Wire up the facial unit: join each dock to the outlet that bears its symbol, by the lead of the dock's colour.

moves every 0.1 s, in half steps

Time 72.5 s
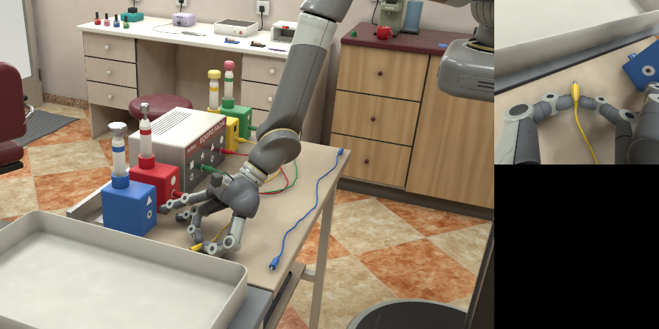C525 R482661486443575467438487577007t500483657i530621661m500513659r470619662e556518530

Rt500505498i500496503m500493497
Ri500498502r500501500
R503502499t500506497i500498501m500492496
R502488501498502499500i500498502m500491496
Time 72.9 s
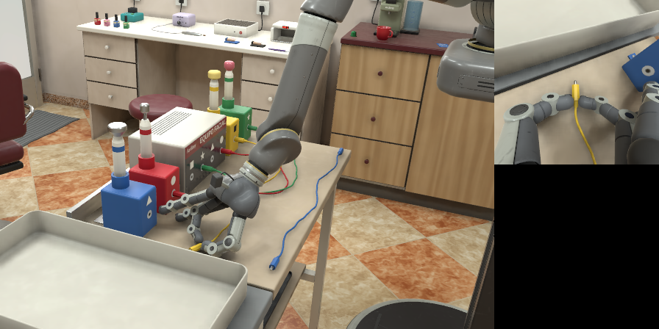C525 R482661486443576467438487577006t500483657i530618663m500513660r470619662e556518529

R503472503497504501500t500507497m500490495r500498501
R506448511496510505500t500507496i500496502m500489494r500495503e515454491
R515434521492520510500t500508496i500499500m500488494r500493505e523442481
R520434530489532517500t500509495i500499501m500487493r500492505
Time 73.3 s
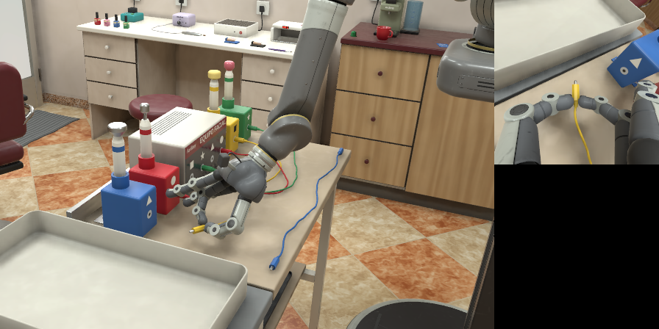C525 R484649490436571471448488584006t500483658i530611668m500513660r470614665e559509527

R524448542486542523500i500502499r500493505
R525462556491548522500m500486492r500493504
R526474569495550517500t500510494m500485492
R528484579499552513500t500511494i500501499m500484491r500498501
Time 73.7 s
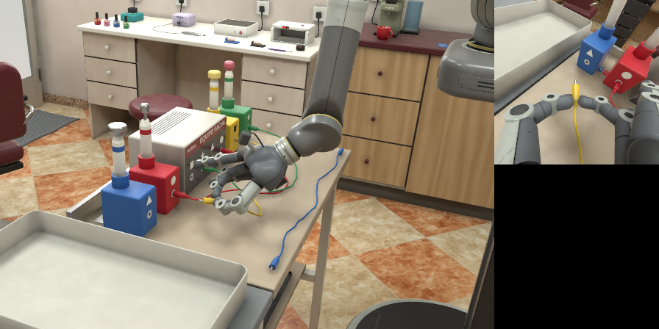C525 R490641503420559492482488598006t500483658i530614666m500513660r470606670e563504521

R527494587500554504500r500501500e517498464
R523502596501554498500t500512493m500483490
R517510600500554494500i500498501m500482490
R502520602499550487500m500482489
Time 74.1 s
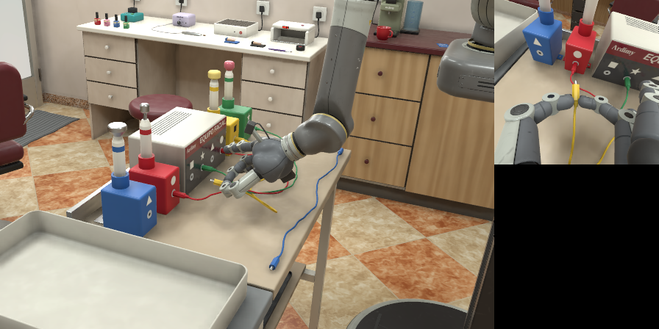C525 R494642525425562523521488597006t500483658i530613667m500513660r470608670e565503517

R484528597497546481500t500513492i500497502m500481489
R472532584494536478500i500496503m500480488r500499501
R465534564493526480500
R467528545493518484500t500514491i500497502m500479487r500498501
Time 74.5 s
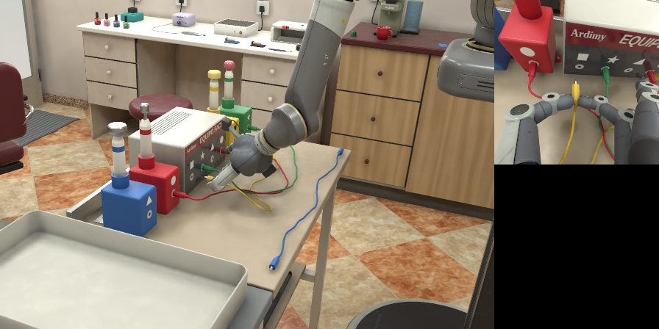C525 R489649540440571536541488590006t500483658i530609669m500513660r470607670e561506523

R473520528495510487500
R486508514t500515490m500478486
Ri500499501m500477485r500498501
R502500501i500496502m500479487r500494503
